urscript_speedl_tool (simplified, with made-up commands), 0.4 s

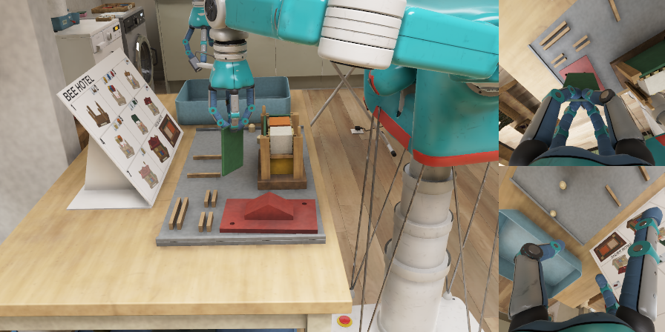R -122 271 1207, -1 100 0, -100 -1 3, 68, tips 0 -41 123, 94 0 111, 0 41 123, -96 0 108. L -45 316 810, -3 100 -3, -16 2 99, 5, tips 0 9 123, 10 0 122, 0 -9 123, -9 0 123. Base. Camera 515, -2 45 89, 100 4 0

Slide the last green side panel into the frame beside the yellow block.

right: speedl(in_tool([0.000, 0.000, 0.000, 0.00, 0.00, 0.00]), a=5)
right: rq_move(116)
right: set_thumb([0.000, 0.000, 0.000])
right: set_index([0.000, 0.000, 0.000])
right: set_middle([0.000, 0.000, 0.000])
right: set_ring([0.000, 0.000, 0.000])
left: speedl(in_tool([-0.174, 0.130, -0.078, 0.00, 0.10, 1.57]), a=5)
left: rq_move(255)
left: set_thumb([0.000, 0.000, 0.000])
left: set_index([0.000, 0.000, 0.000])
left: set_middle([0.000, 0.000, 0.000])
left: set_ring([0.000, 0.000, 0.000])
set_base([0.000, 0.000, 0.000])
